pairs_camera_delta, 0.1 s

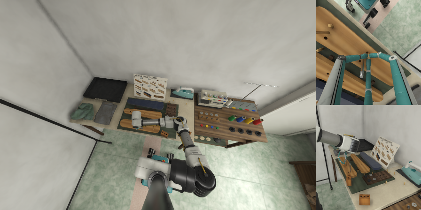R -198 237 1156, -5 49 87, -100 -2 -4, 4, tips 0 -8 198, 8 5 199, -8 5 199. Base. Camera 1994, 0 -49 -87

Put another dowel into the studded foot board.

position x=+4 y=+2 z=+8 rotation rx=-0.6 ry=+1.3 rz=-0.7 grip=+1 thumb thumb_x=+0 thumb_y=+11 thumb_z=-4 index index_x=-17 index_y=-10 index_z=-8 middle middle_x=+17 middle_y=-10 middle_z=-8 | base forward=+0 left=+0 turn_left=+0.0
